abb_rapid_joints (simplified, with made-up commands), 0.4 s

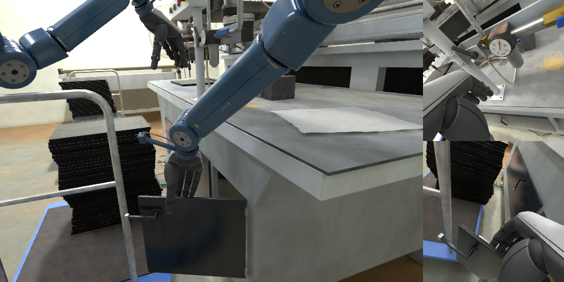R joints 57 20 -117 84 -152 28 -107, 539 59 566, -25 9 -96, 78 60 -15, 64, tips 21 24 176, 30 110 177, 6 109 178, -18 111 173, -39 113 155. L joints 31 23 -18 105 20 -91 22, 793 257 970, 0 0 -100, -100 0 0, 136, tips 21 15 175, 30 -148 177, 6 -149 178, -18 -150 173, -40 -147 146. Torso joints 452. Camera 35 -461 978, 78 55 -30, 57 -82 -4
T_ROB_R: MoveAbsJ [57.4,19.8,-117.1,83.7,-152.2,27.8,-107.1], v10, fine, tool0;
T_ROB_R: g_MoveTo 64.3;
T_ROB_R: Set_thumb [21.4,24.0,176.3];
T_ROB_R: Set_index [29.9,109.7,177.5];
T_ROB_R: Set_middle [5.8,109.4,177.8];
T_ROB_R: Set_ring [-17.6,110.6,172.7];
T_ROB_R: Set_little [-39.3,113.0,155.0];
T_ROB_L: MoveAbsJ [31.2,23.3,-18.2,104.6,19.9,-90.9,22.1], v10, fine, tool0;
T_ROB_L: g_MoveTo 136.3;
T_ROB_L: Set_thumb [21.3,15.4,175.3];
T_ROB_L: Set_index [29.9,-148.5,177.0];
T_ROB_L: Set_middle [5.7,-149.0,177.9];
T_ROB_L: Set_ring [-17.8,-150.0,172.6];
T_ROB_L: Set_little [-39.9,-147.0,145.9];
Set_torso [452.2];

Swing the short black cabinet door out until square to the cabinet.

T_ROB_R: MoveAbsJ [60.0,23.5,-120.9,87.4,-143.1,23.0,-125.7], v150, fine, tool0;
T_ROB_R: g_MoveTo 63.4;
T_ROB_R: Set_thumb [21.5,23.7,176.3];
T_ROB_R: Set_index [29.7,108.3,178.2];
T_ROB_R: Set_middle [5.8,109.2,177.8];
T_ROB_R: Set_ring [-17.7,110.4,172.7];
T_ROB_R: Set_little [-39.3,112.8,155.0];
T_ROB_L: MoveAbsJ [31.3,23.3,-18.2,104.6,20.0,-91.1,22.1], v10, fine, tool0;
Set_torso [450.6];
